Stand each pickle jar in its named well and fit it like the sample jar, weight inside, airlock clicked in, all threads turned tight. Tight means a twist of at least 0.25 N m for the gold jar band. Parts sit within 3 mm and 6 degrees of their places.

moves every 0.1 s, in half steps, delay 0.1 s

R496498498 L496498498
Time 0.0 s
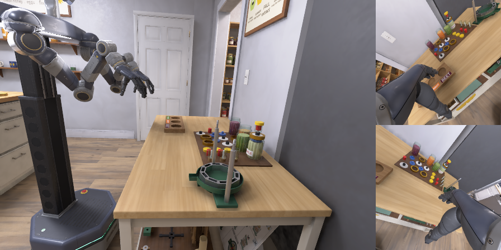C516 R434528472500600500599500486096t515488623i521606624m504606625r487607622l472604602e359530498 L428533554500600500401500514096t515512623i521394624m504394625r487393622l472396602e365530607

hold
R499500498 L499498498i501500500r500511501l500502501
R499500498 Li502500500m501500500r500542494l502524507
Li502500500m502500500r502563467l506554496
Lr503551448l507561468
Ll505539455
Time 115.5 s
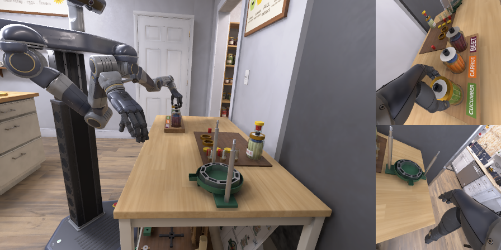C516 R456549389500600500581500442096t515488623i521606624m504606625r487607622l472604602e402551446 L482567619501600501437500578064t519493624i524414625m505415624r490457556l478458551e443520572

L496520498
L495520496498504501500t498460492m502518497
hold
Lt498461492
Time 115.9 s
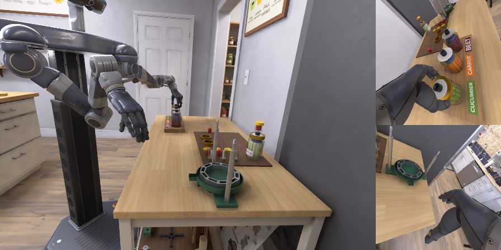C516 R456549389500600500581500442096t515488623i521606624m504606625r487607622l472604602e402551447 L482567619502600501440500580063t521493624i523414625m504415624r490457556l478458551e443517573

Lt497467495i499516499m501515498
L495512496t498486499i500507500m501506499
L495502496t500501500i500499500m500499500
L495498496t500502500i500498500m500498500
L495494496500500503500t500502500i500497500m500497500
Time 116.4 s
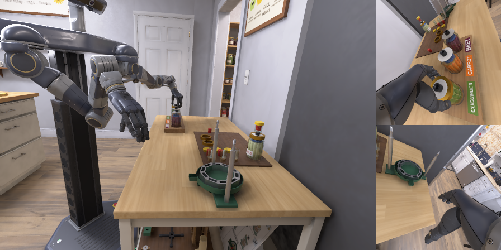C516 R456549389500600500581500442096t515488623i521606624m504606625r487607622l472604602e402551446 L482567619501600500440500580068t522496624i524412625m504413624r490457556l478458551e443518573

L496492498501482502500t500503500i500496500m500497500
L496492498500460500500t497509500i500491500m501490501r500501504l500501503
L495496496499440498500t496507500i500493500m501492501
L496498498500424500500t495504500i500497500m502496501r500502507l501502506
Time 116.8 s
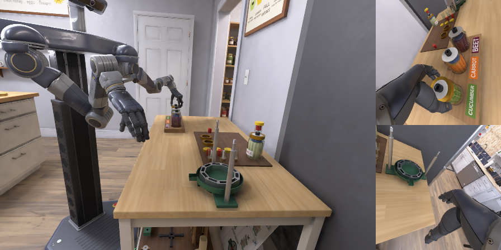C516 R456549389500600500581500442096t515488623i521606624m504606625r487607622l472604602e402551446 L482566619500600500420500561084t519503624i524404625m505405625r490458559l478459553e442530568

L497498500500422500500t496499500l500501503
L497496500500432500500r500499503l500500503
L497498500500454500500r500500502l500500502
L497498500500480500500r500500502
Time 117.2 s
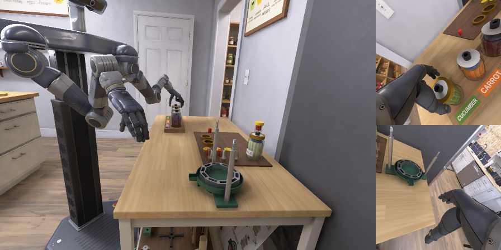C516 R456549389500600500581500442096t515488623i521606624m504606625r487607622l472604602e402551446 L481566619500600500401500515083t515502624i524404625m506405625r490458564l478460557e443544558

hold
Lr500501501l500500501
Lt500499500i500501500m500501500r500501501l501501501
L497500500t500490500i500510500m500509500
